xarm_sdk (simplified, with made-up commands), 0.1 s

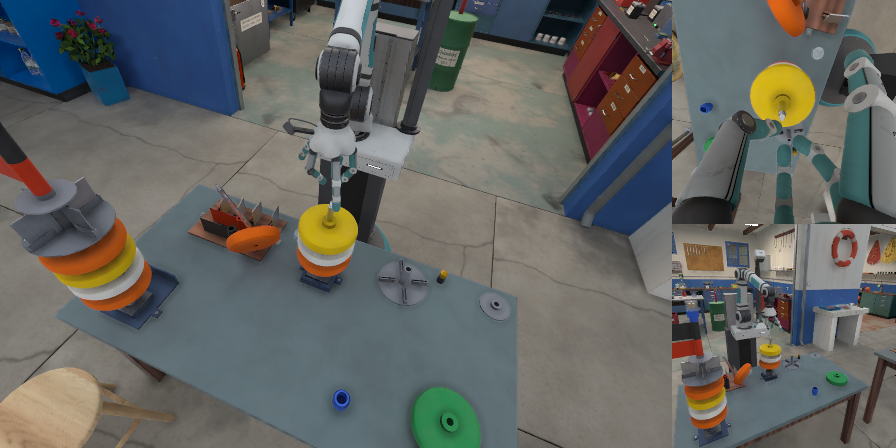R 451 79 426, 0 0 -100, -74 67 0, 21, tips 0 -18 144, 99 -32 140, 11 15 145, -11 16 144, -98 -32 140. Base. Camera 1009 273 913, -65 -19 -74, -37 93 8
arm.set_servo_cartesian([451.2, 79.3, 426.1, 179.8, -0.1, -132.2])
arm.set_gripper_position(115)
arm.move_thumb(0.0, -17.7, 144.0)
arm.move_index(98.6, -32.3, 140.1)
arm.move_middle(11.3, 15.4, 144.6)
arm.move_ring(-11.2, 15.6, 144.3)
arm.move_little(-97.7, -31.6, 140.4)
base.move(0.0, 0.0, 0.0)

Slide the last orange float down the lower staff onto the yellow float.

arm.set_servo_cartesian([451.4, 79.0, 426.2, 179.7, 0.0, -132.2])
arm.set_gripper_position(158)
arm.move_thumb(0.0, -22.5, 145.9)
arm.move_index(110.6, -36.2, 131.1)
arm.move_middle(12.5, 17.7, 145.8)
arm.move_ring(-13.5, 19.0, 146.3)
arm.move_little(-110.7, -35.6, 131.3)
base.move(-0.1, 0.0, 0.0)
